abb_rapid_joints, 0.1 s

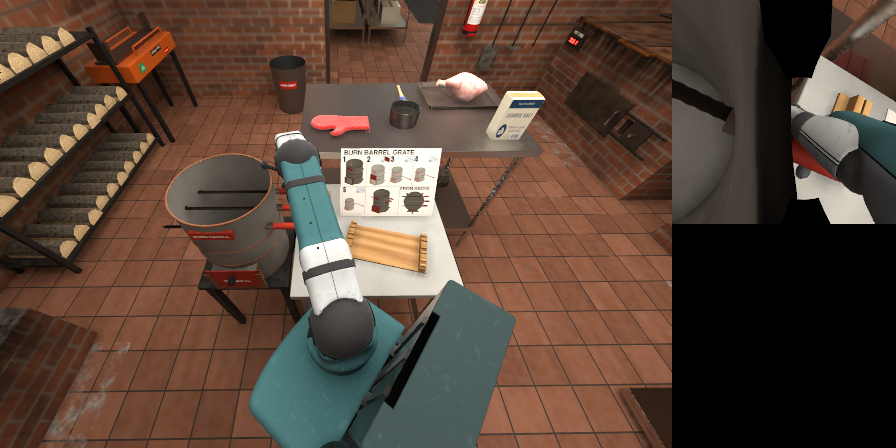R joints 36 66 62 52 33, 570 -331 849, -22 56 -80, 29 -74 -60, 0, tips 64 95 80, 23 71 98, 5 69 103. Torso joints 686. Base. Head -53 53. Camera -15 114 1630, 37 -48 -79, -79 -61 0
MoveAbsJ [35.9,66.2,61.6,52.2,33.0], vmax, fine, tool0;
g_MoveTo 0.0;
Set_thumb [64.3,95.3,79.9];
Set_index [23.0,71.5,97.9];
Set_middle [4.7,69.2,102.5];
Set_torso [686.2];
Set_base [0.0,0.0,0.0];
Set_head [-52.6,52.5];

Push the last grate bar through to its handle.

MoveAbsJ [35.9,66.2,61.6,52.4,32.9], vmax, fine, tool0;
Set_thumb [64.1,96.1,80.2];
Set_index [22.4,68.4,98.5];
Set_middle [4.6,70.2,104.1];
